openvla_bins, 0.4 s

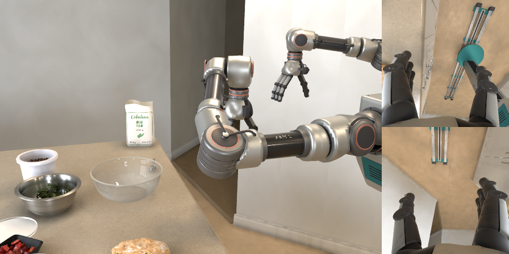R 415 -131 1718, 0 95 30, -92 12 -38, 126, tips 0 -75 145, 23 74 147, 0 74 147, -23 74 147. L 142 52 1291, 0 95 30, 92 -12 38, 126, tips 0 76 145, 23 -74 147, 0 -74 147, -23 -74 147. Base. Camera 652, 0 -95 -30

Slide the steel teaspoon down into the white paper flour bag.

128 128 128 128 128 128 255 128 128 128 128 128 128 128 128 128 128 128 128 128 128 128 128 128 128 255 128 128 128 128 128 128 128 128 128 128 128 128 229 114 139
